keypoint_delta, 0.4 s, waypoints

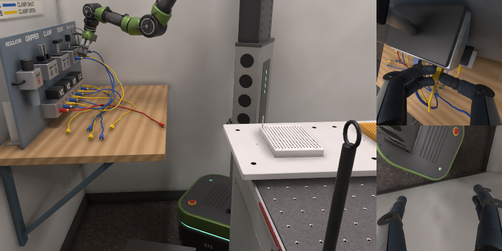R 305 722 1780, -40 92 3, -92 -40 -7, 126, tips 0 -75 146, 12 74 147, -12 74 147. L -536 275 1618, -23 85 -47, -25 41 87, 3, tips 0 8 127, 12 -13 132, -12 -12 131. Base. Camera 1346, 0 37 93, 100 1 0

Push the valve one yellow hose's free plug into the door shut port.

R501500500499501498500499500t500500500i500500500m500500500 L500500499497505513505493486t500511504i500497499m500495500 B500500500
